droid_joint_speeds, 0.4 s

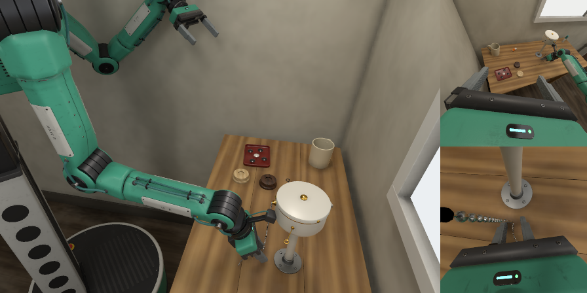R joints 2 -6 51 93 7 -62 -25, 419 -565 24, 43 -25 -87, -50 -87 0, 30. L joints 35 13 -26 112 -121 83 -20, 581 -10 443, 27 -78 -56, -94 -33 1, 110. Torso joints 847. Camera 70 -885 726, 44 67 -60, 84 -55 0

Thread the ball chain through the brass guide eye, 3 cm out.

[0.01, 0.01, 0.00, -0.01, 0.00, 0.00, 0.00, 1.00, 0.00, 0.00, 0.00, 0.00, 0.00, 0.00, 0.00, 0.00, -0.001]
